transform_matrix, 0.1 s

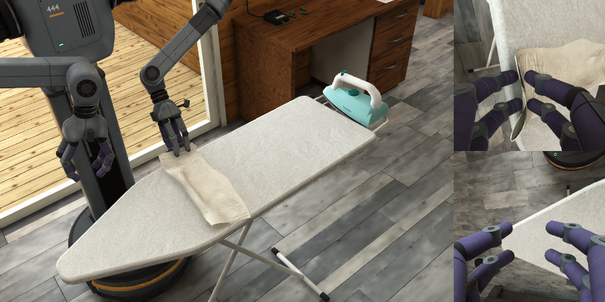R 494 -188 1074, -3 -26 -97, 10 96 -26, 44, tips 22 -31 176, 22 32 176, -22 32 176, -22 -32 176. L 423 146 919, 58 -6 -81, 81 -9 59, 7, tips 22 2 176, 22 -25 176, -22 -18 176, -22 6 177. Camera 1505 -376 1865, -65 42 -63, 60 80 -8
right matrix: -0.994 0.105 -0.026 0.494 0.108 0.960 -0.260 -0.188 -0.002 -0.262 -0.965 1.074; gripper: 0.044; thumb: 0.022 -0.031 0.176; index: 0.022 0.032 0.176; middle: -0.022 0.032 0.176; ring: -0.022 -0.032 0.176
left matrix: 0.106 0.806 0.583 0.423 0.994 -0.089 -0.057 0.146 0.006 0.586 -0.810 0.919; gripper: 0.007; thumb: 0.022 0.002 0.176; index: 0.022 -0.025 0.176; middle: -0.022 -0.018 0.176; ring: -0.022 0.006 0.177

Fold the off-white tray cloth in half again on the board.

right matrix: -0.994 0.105 -0.026 0.494 0.108 0.959 -0.261 -0.188 -0.002 -0.262 -0.965 1.074; thumb: 0.023 -0.032 0.176; index: 0.022 0.033 0.175; middle: -0.022 0.031 0.176; ring: -0.022 -0.032 0.175
left matrix: 0.107 0.804 0.585 0.426 0.994 -0.090 -0.058 0.146 0.006 0.588 -0.809 0.930; gripper: 0.000; thumb: 0.022 -0.005 0.172; index: 0.022 -0.014 0.172; middle: -0.022 -0.007 0.172; ring: -0.022 -0.004 0.171
